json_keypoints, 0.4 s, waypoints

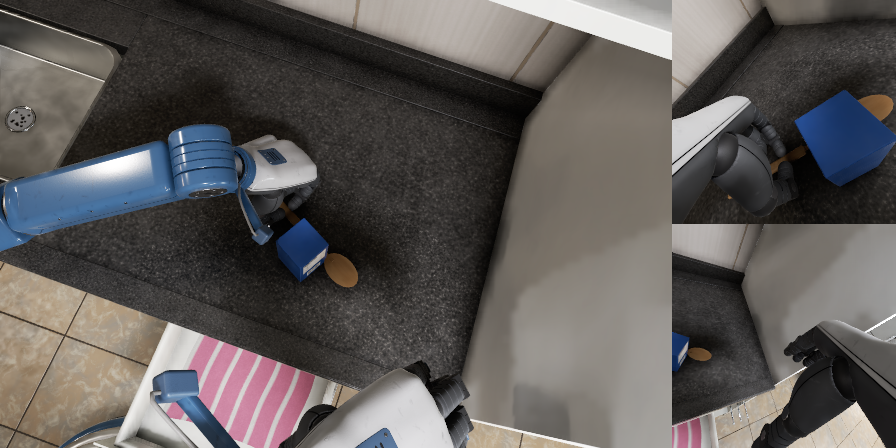R 684 91 301, 0 0 -100, 100 0 0, 136, tips 21 -15 175, 30 148 177, 6 149 178, -18 150 173, -40 147 146. L 738 427 13, -12 -13 -99, -95 -26 15, 1, tips 24 -51 154, 26 -83 156, 9 -64 89, -14 -61 80, -31 -59 72. Camera 643 148 854, 19 25 -95, 90 -44 7
{"right": {"points": [684.3, 91.1, 421.5, 605.9, 91.0, 301.7, 762.2, 90.9, 301.3], "thumb": [21.2, -15.5, 175.3], "index": [29.9, 148.4, 177.0], "middle": [5.6, 149.1, 178.0], "ring": [-17.8, 149.7, 172.7], "little": [-39.9, 147.0, 145.9]}, "left": {"points": [751.9, 441.9, 131.3, 728.1, 423.9, 14.5, 748.1, 429.5, 11.5], "thumb": [24.4, -51.0, 154.3], "index": [25.5, -82.6, 156.1], "middle": [8.8, -64.0, 89.0], "ring": [-14.1, -60.6, 79.6], "little": [-31.0, -59.3, 72.2]}}

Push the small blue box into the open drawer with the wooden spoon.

{"right": {"points": [684.3, 91.3, 421.5, 606.0, 91.0, 301.6, 762.3, 90.9, 301.4]}, "left": {"points": [671.1, 452.3, 130.5, 649.2, 425.1, 15.2, 665.3, 436.3, 11.3], "thumb": [25.7, -63.7, 148.2], "index": [27.5, -69.7, 149.2], "middle": [8.9, -64.1, 89.0], "ring": [-14.7, -60.7, 79.2], "little": [-30.5, -59.2, 72.3]}}
